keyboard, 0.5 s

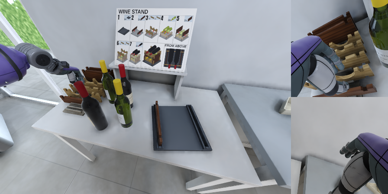R 441 117 215, 22 92 32, 52 -39 76, 96, tips 15 -12 123, 21 106 124, 4 106 125, -13 107 122. L -368 324 443, 3 100 -3, 6 -3 -100, 26, tips 15 -26 125, 21 -67 126, 4 -68 125, -13 -68 121. Base. Head 0 43. Camera 513, 0 68 73, 100 0 0

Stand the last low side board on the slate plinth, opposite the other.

L> a63 f50 w13 i1 e11 j1
